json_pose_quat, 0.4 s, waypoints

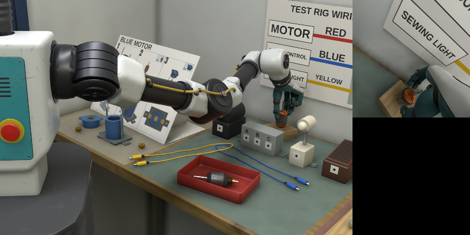R 468 -751 942, 0 0 -100, 65 -76 0, 45, tips 15 17 124, 24 76 126, 7 77 125, -10 40 66, -22 39 59. Base. Camera -867 -261 1477, 92 -10 -38, -10 -100 2
{"arm": {"position": [0.468, -0.751, 0.942], "rotation": [0.000, -0.938, -0.348, 0.001], "gripper": 0.045, "thumb": [0.015, 0.017, 0.124], "index": [0.024, 0.076, 0.126], "middle": [0.007, 0.077, 0.125], "ring": [-0.010, 0.040, 0.066], "little": [-0.022, 0.039, 0.059]}, "base": [0.000, 0.000, 0.000]}

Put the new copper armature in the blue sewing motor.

{"arm": {"gripper": 0.031, "thumb": [0.015, 0.023, 0.124], "index": [0.024, 0.067, 0.126], "middle": [0.007, 0.069, 0.126], "little": [-0.021, 0.039, 0.059]}}
